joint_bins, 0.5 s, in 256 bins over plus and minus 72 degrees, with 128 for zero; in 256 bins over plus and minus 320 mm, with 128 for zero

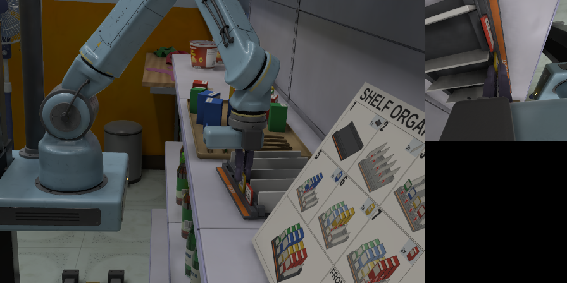R joints 1 31 -49 111 14 59 3, 419 -281 50, 0 -2 -100, -100 -10 0, 4. Torso joints 541. Base. Camera 251 -1194 413, 11 94 -31, 99 -10 6

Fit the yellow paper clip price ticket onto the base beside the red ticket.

129 129 129 128 129 127 128 0 128 128 128 128
